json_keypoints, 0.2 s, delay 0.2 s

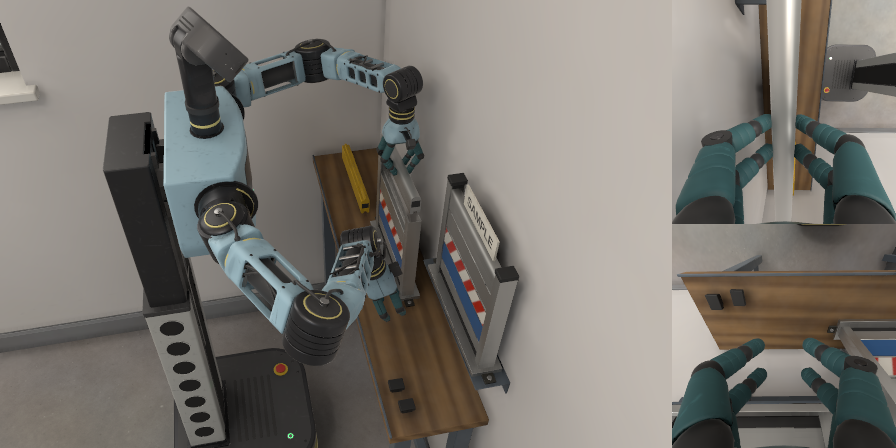R 396 -225 192, 33 1 -95, -1 100 0, 39, tips 19 -28 131, 19 27 131, -19 27 131, -19 -27 131. L 489 79 335, 1 -5 -100, -100 0 -1, 18, tips 19 17 130, 19 -18 131, -19 -18 131, -19 17 131. Base. Camera 125 -1087 1309, 12 71 -69, 98 -19 -1
{"right": {"points": [356.6, -225.9, 305.0, 396.1, -254.5, 191.5, 395.5, -195.8, 191.7], "thumb": [18.5, -27.6, 130.7], "index": [18.6, 27.3, 131.1], "middle": [-18.6, 27.3, 130.7], "ring": [-18.6, -27.4, 130.8]}, "left": {"points": [487.6, 84.7, 455.2, 469.5, 78.5, 335.2, 507.8, 78.6, 335.5], "thumb": [18.7, 16.7, 130.1], "index": [18.6, -17.7, 130.8], "middle": [-18.6, -17.6, 130.7], "ring": [-18.6, 16.9, 130.5]}, "base": [0.0, 0.0, 0.000]}

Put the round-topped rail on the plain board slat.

{"right": {"points": [356.3, -225.8, 305.1, 395.8, -254.4, 191.6, 395.2, -195.7, 191.8], "thumb": [18.5, -27.7, 130.7], "index": [18.6, 26.7, 131.1], "middle": [-18.6, 27.4, 130.6], "ring": [-18.6, -27.6, 130.8]}, "left": {"points": [486.9, 86.2, 439.0, 477.0, 80.1, 318.9, 500.6, 80.1, 319.3], "thumb": [18.7, -5.9, 119.6], "index": [18.6, 17.2, 109.8], "middle": [-18.6, 17.4, 109.7], "ring": [-18.6, -17.1, 110.5]}, "base": [-0.1, -0.2, 0.000]}
